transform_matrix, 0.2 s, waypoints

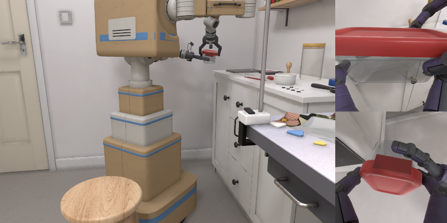R 461 -168 925, 56 33 -76, -49 87 2, 90, tips 0 -57 146, 0 50 147. L 498 -138 891, 47 -86 -21, -88 -48 1, 126, tips 0 79 143, 0 -82 141. Camera -1031 -978 979, 77 59 -24, 61 -79 -2
right matrix: -0.669 -0.494 0.556 0.461 -0.367 0.870 0.331 -0.168 -0.647 0.017 -0.763 0.925; gripper: 0.090; thumb: 0.000 -0.057 0.146; index: 0.000 0.050 0.147
left matrix: 0.110 -0.877 0.468 0.498 -0.177 -0.481 -0.859 -0.138 0.978 0.011 -0.208 0.891; gripper: 0.126; thumb: 0.000 0.079 0.143; index: 0.000 -0.082 0.141

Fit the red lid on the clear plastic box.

right matrix: -0.670 -0.494 0.554 0.461 -0.364 0.869 0.335 -0.168 -0.647 0.022 -0.762 0.926; gripper: 0.104; thumb: 0.000 -0.066 0.146; index: 0.000 0.062 0.146
left matrix: 0.104 -0.876 0.470 0.497 -0.182 -0.482 -0.857 -0.138 0.978 0.004 -0.210 0.890; thumb: 0.000 0.056 0.150; index: 0.000 -0.042 0.151
